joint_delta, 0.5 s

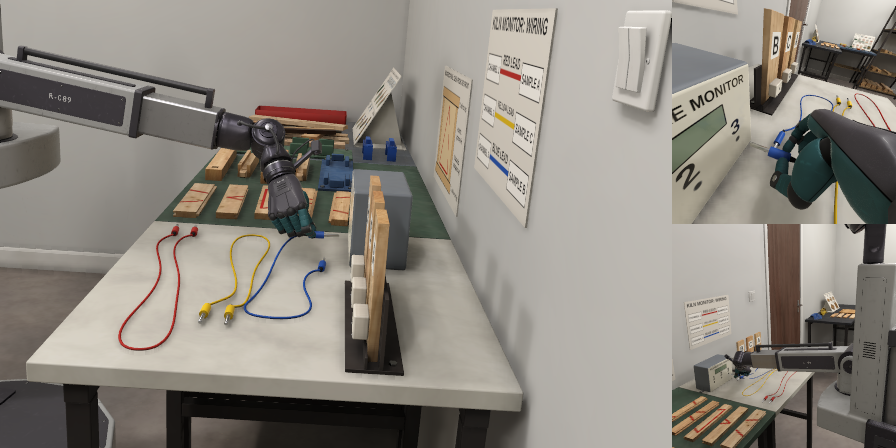R joints -8 81 132 -43 -61 113, 772 -13 40, 46 7 -88, 15 -99 0, 0, tips 18 36 104, 19 59 105, 7 33 73, -8 29 66, -17 30 59. Torso joints 604. Base. Camera 1018 -1349 467, -15 95 -28, 98 17 6

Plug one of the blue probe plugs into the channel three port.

R498502522495499510500t500503498i501495498m500500500r499500498l501500501 B500500500
